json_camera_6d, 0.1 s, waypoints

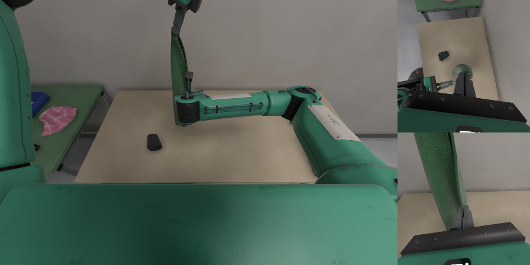R -36 -173 595, -2 -50 87, 99 -14 -6, 4. L -75 -346 444, -40 37 84, 33 -79 51, 3. Base. Head 0 57. Camera 1549, 0 -54 -84
{"right": {"position": [-0.036, -0.173, 0.595], "rotation": [-0.149, -0.857, -0.493, 0.989, -0.137, -0.061], "gripper": 0.004}, "left": {"position": [-0.075, -0.346, 0.444], "rotation": [-0.854, -0.481, -0.200, 0.328, -0.795, 0.511], "gripper": 0.003}, "base": [0.000, 0.000, 0.000], "head": [0.001, 1.000]}

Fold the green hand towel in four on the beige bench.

{"right": {"position": [-0.037, -0.174, 0.595], "rotation": [-0.150, -0.856, -0.494, 0.989, -0.138, -0.061], "gripper": 0.000}, "left": {"position": [-0.074, -0.346, 0.444], "rotation": [-0.852, -0.482, -0.204, 0.327, -0.795, 0.511], "gripper": 0.002}, "base": [0.000, 0.000, 0.000], "head": [0.003, 0.999]}
